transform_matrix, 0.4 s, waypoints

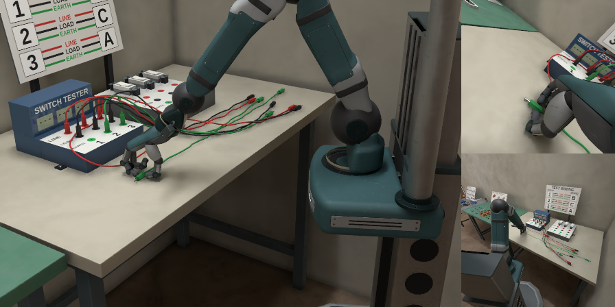R 560 23 -3, 2 19 -98, 96 -26 -3, 11, tips 17 28 106, 18 64 108, 6 43 74. Base. Camera 203 1272 667, 10 -90 -43, -99 -11 -1
matrix: 0.263 0.965 0.024 0.560 0.945 -0.262 0.194 0.023 0.193 -0.029 -0.981 -0.003; gripper: 0.011; thumb: 0.017 0.028 0.106; index: 0.018 0.064 0.108; middle: 0.006 0.043 0.074
base: 0.000 0.000 0.000

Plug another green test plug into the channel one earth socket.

matrix: 0.263 0.964 0.028 0.560 0.945 -0.263 0.193 0.023 0.194 -0.025 -0.981 -0.009; gripper: 0.003; thumb: 0.018 0.032 0.106; index: 0.018 0.058 0.108; middle: 0.006 0.044 0.074
